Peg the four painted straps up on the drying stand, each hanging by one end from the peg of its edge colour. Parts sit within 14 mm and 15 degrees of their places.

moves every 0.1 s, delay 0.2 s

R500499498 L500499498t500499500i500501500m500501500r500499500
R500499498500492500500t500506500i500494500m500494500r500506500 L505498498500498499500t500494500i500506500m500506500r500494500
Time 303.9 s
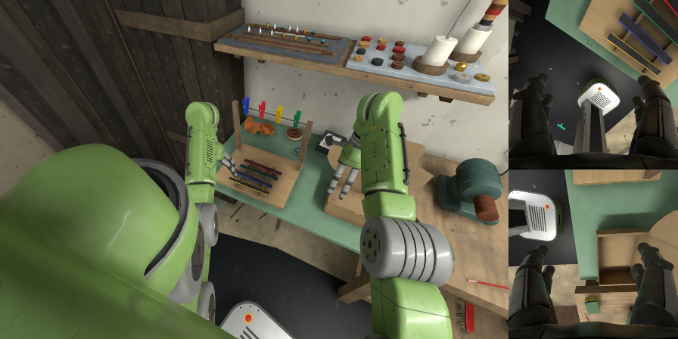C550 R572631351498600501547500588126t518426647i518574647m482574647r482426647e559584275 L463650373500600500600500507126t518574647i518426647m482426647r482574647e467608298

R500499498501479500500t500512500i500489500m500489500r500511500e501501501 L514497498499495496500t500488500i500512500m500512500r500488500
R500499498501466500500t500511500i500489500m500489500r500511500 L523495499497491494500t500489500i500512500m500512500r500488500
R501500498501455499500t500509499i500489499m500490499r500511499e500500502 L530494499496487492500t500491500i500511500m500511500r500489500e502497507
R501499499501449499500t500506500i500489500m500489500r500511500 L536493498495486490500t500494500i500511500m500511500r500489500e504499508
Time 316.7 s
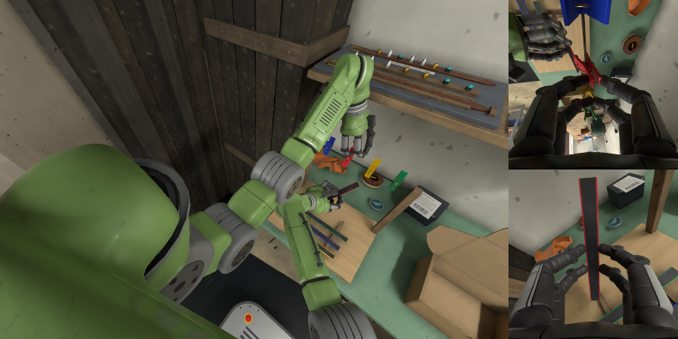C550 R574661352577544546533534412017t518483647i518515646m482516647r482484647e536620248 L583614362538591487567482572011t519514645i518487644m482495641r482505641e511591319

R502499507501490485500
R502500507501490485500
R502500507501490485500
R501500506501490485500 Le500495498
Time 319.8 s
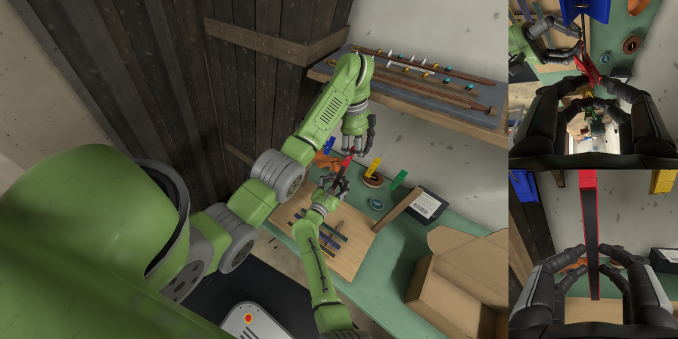C550 R578652363561499579579502439017t518482647i518515646m482516647r482484647e541630239 L583614363538591487567482572011t519514645i518487644m482495641r482505641e510589318

L494500496501499498500t500501500i500499500m500499500r500501500
L495501497t500499499i500502499m500499500r500501500
L496501498501500499500t500497498i500503498m500499499r500501499
Lt500497498i500501499m500498500r500502500
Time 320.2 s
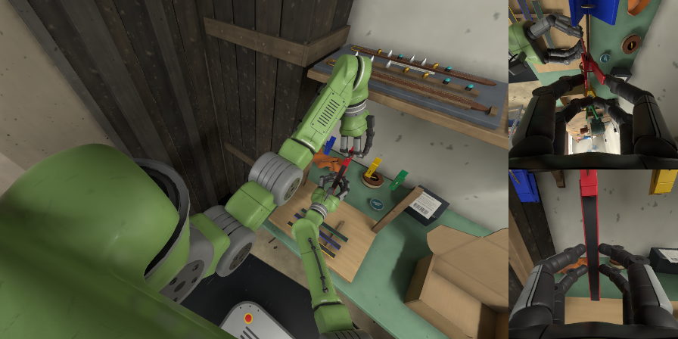C550 R578652363561499579579502439017t518482647i518515647m482516647r482484647e542630239 L582613362540591488566480572024t519521647i518481645m482493642r482507642e510591318

Lt500501499i500496500m500490502r500510502
Lt499502499i500494501m500487503r500513503
Lt499502500i500493502m500488504r500512504
Rt500502499i500498499m500497499r500503499 L497498499t499505500i500492502m500488503r500511503
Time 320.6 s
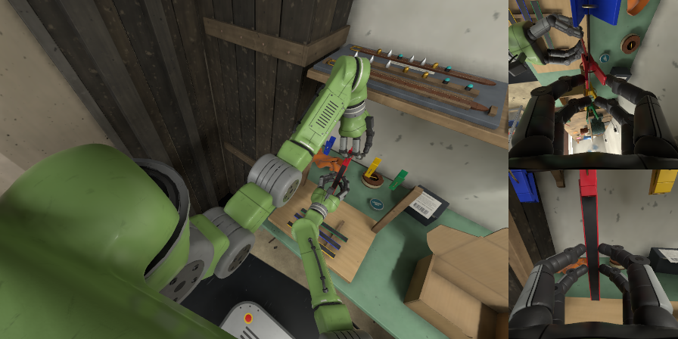C550 R578652363561499579579502439016t518482647i518515647m482516647r482484647e541630239 L582614361540591488566480572027t519523646i518480645m482488643r482512643e509592317

Rt500499500i500499500m500499500r500501500 L497498499t500510500i500492501m500488502r500512502
R498500498500500501500i500501500m500501500r500499500 L496497499t500507500i500495500
R496500496500501502500t500498500i500502500m500502500r500498500 L496496500t500503500
R493499493500503504500t500498500i500503500m500503500r500498500 L495494500i500499500
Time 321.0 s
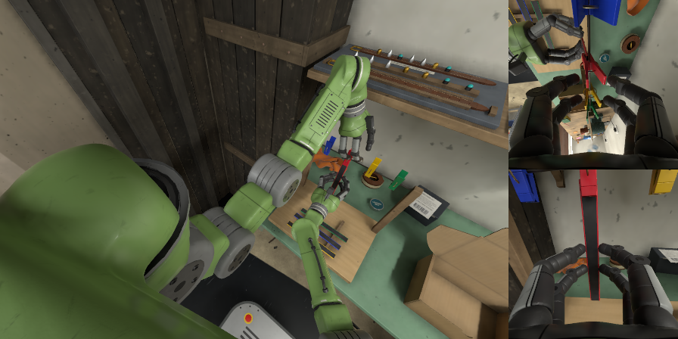C550 R578652363561499579579502439018t518482647i518516647m482516647r482483647e542630239 L582613361541591488566480572044t518531646i518471647m482473646r482527646e509592317

R490499489500506508500t500496500i500506500m500505500r500495500 L495493499
R487499484499508511500t500494500i500508500m500507500r500493500 L495491498m500499500r500501500
R485499482499510513500t500496500 L496488497
R486500482498511515500 L499487494501500499500
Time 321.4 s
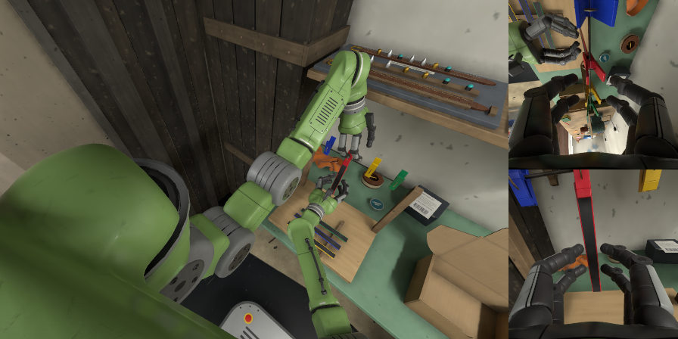C550 R575652359566505575575509434025t518478647i518520647m482520647r482480647e540629237 L581611362541591488566480572046t518532646i518469647m482470646r482530646e508591317

R488500484498511515500 L503488491
R491501488499511515500 L506490489
R495502492499511515500 L508490488501500499500
R497502495498511515500 L510492486
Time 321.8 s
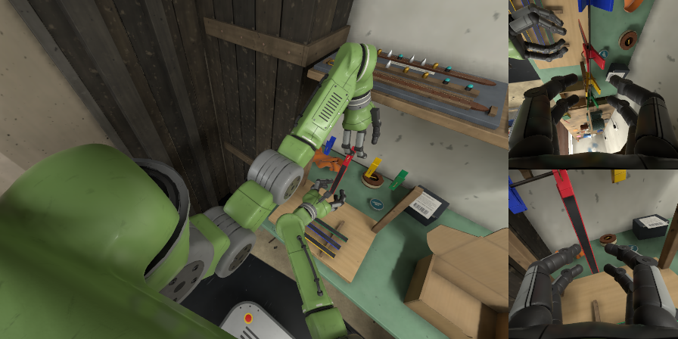C550 R570653351574522564560523423034t518475647i518525647m482525647r482475647e538626236 L582605359541590489566478572046t518532646i518469647m482469646r482531646e509588317

R497503495498511516500 L511494485
R497504495499511516500 L512495484501500499500
R498505494498511515500 L513496484501500498500
R498506493498511515500 L513497484
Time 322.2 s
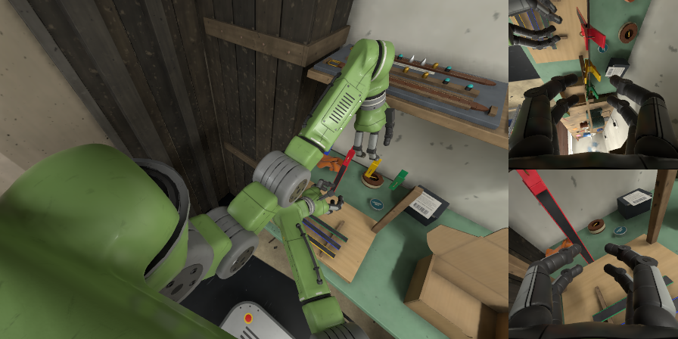C550 R569655348576541551540533415034t518475647i518525647m482525647r482475647e536622240 L588602353542590490566477572046t518532646i518469647m482469646r482531646e512587314

R498506494499511515500 L513497484501500499500
R498507494499511515500 L513498485501500499500
R498508493498510515500 L512499486
R498509493498510515500 L512500486500500499500
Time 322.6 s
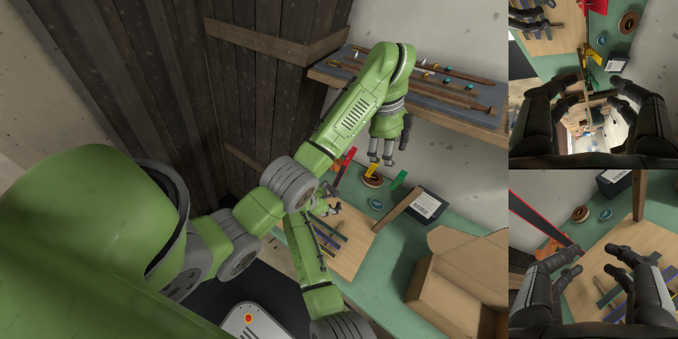C550 R569658346572558538517538409034t518475647i518525647m482525647r482475647e536618245 L595601347544590492565475571046t518532646i518469647m482469646r482531646e516588311

R498510493498511516500 L511501487501500499500
R498510493499511516500 L510501488501500499500
R498510493499511515500 L508502489
R499511493498511515500 L506502491500500499500
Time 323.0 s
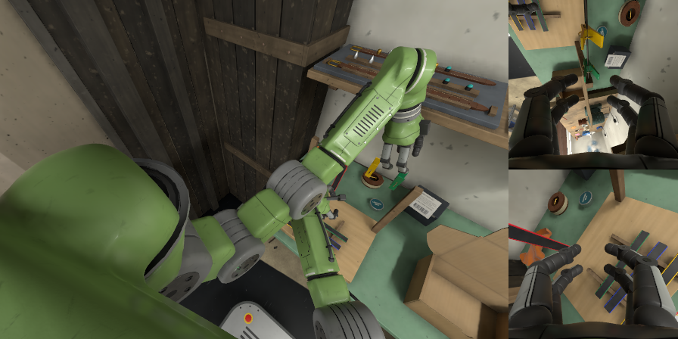C550 R568663342561575526493537408034t518475647i518525647m482525647r482475647e538615248 L601601341544589492565474571046t518532646i518469647m482469646r482531646e519588308

R499512493498510515500 L504503494
R499512494499510515500 L502503495501500499500
R499513494499511515500
R499513494499511515500
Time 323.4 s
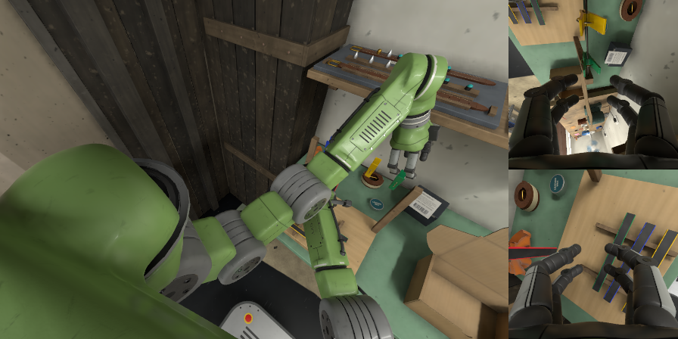C550 R568668339546588516471532410034t518475647i518525647m482525647r482475647e540614251 L604602338545589493565473571046t518532646i518469647m482469646r482531646e521589306

R499514494499510516500
R499514495498510516500
R500514496498511515500
R500513496499510514500
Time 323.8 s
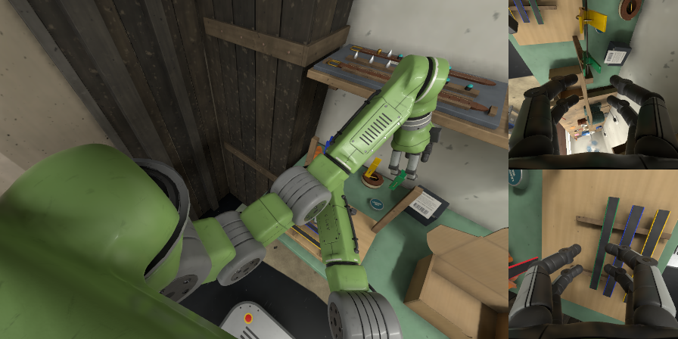C550 R567675337526596509450521416034t518475647i518525647m482525647r482475647e545614253 L605602337546589493565472571046t518532646i518469647m482469646r482531646e521590306

R499511496500508512500
R499508497500506509500
R499506498499504506500
R499503499499502503500
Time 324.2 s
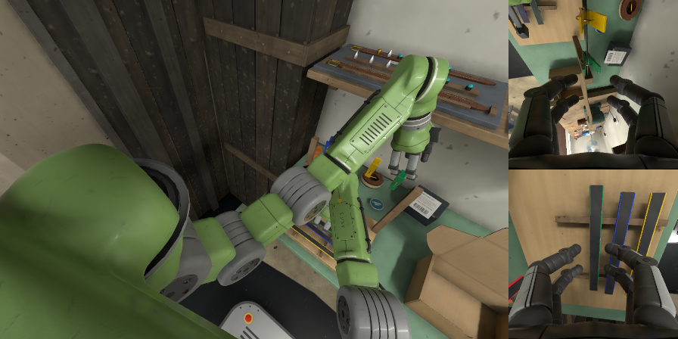C550 R567680335507600505436508424034t518475647i518525647m482525647r482475647e549615255 L604602337546589493565472571046t518532646i518469647m482469646r482531646e521590306

R499501499500501501500
hold
hold
R499507499t500503500i500497500m500496500r500504500
